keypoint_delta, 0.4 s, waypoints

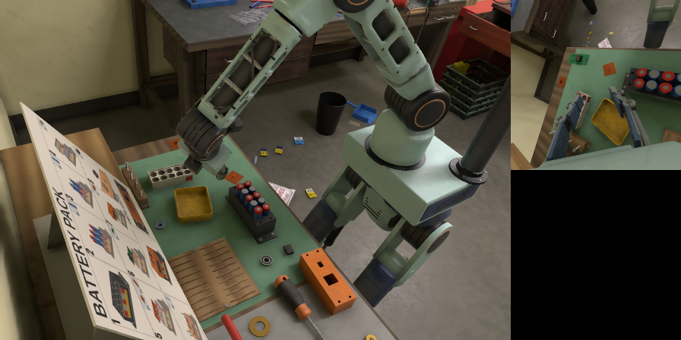R -43 684 761, 2 81 59, 85 30 -44, 62. Base. Camera 795, 7 67 74, 99 -11 0

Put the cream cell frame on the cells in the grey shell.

R428499588525556434483528374 B500500500
